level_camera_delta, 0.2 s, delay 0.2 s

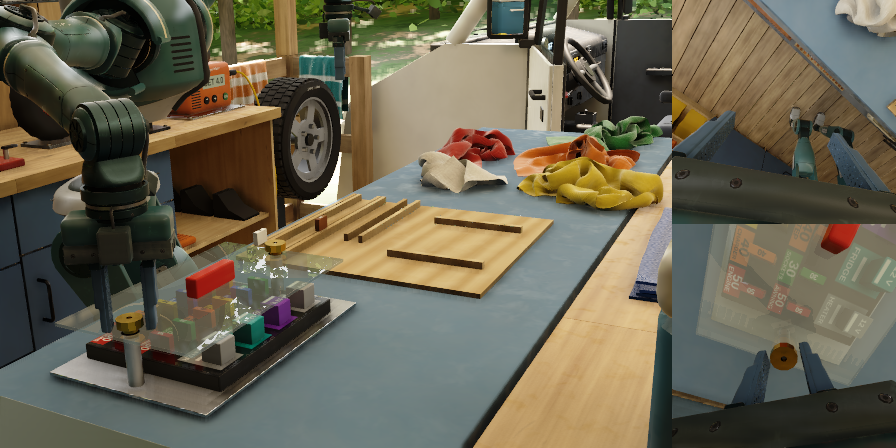R -239 348 832, 0 100 0, 99 0 11, 36. L 4 202 1916, 0 100 0, -3 0 -100, 110. Base. Camera 435, -1 29 96, 100 3 0

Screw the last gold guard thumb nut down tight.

R500500500500465500500 L500500500 B500500500
